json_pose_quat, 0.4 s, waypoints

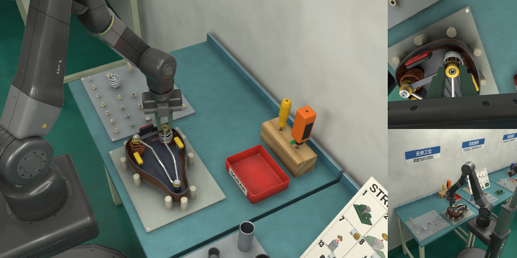R 457 96 113, 0 0 -100, 94 -35 0, 22. Base. Camera 145 -737 1002, 31 63 -72, 89 -45 -1
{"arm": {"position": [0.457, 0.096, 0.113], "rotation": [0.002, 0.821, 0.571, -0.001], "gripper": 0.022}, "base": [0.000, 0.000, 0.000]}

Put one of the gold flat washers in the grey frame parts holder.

{"arm": {"position": [0.457, 0.097, 0.125], "rotation": [0.002, 0.829, 0.559, -0.001], "gripper": 0.017}}
